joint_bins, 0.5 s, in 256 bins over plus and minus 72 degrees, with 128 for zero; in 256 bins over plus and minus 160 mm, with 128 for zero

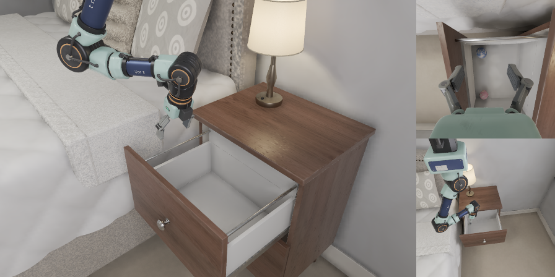R joints 59 -41 135 11 -110 -147, 51 -6 782, 0 34 -94, 100 0 0, 86. Torso joints 267. Base. Camera -398 -702 1309, 53 63 -56, 76 -65 0

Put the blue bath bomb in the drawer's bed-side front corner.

128 128 128 128 127 128 237 128 128 128 128
